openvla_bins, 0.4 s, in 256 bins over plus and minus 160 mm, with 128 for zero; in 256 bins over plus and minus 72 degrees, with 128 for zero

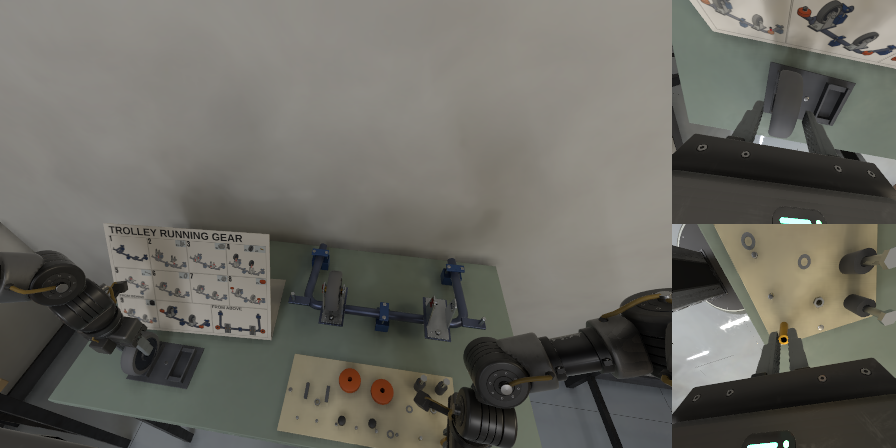R 234 445 635, 0 69 73, 28 -70 66, 13. L -478 293 729, 0 69 73, 99 11 -10, 55. Base. Camera 814, 0 -69 -73

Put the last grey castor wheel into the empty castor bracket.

128 128 128 128 128 128 0 128 128 128 128 128 128 37 128 128 128
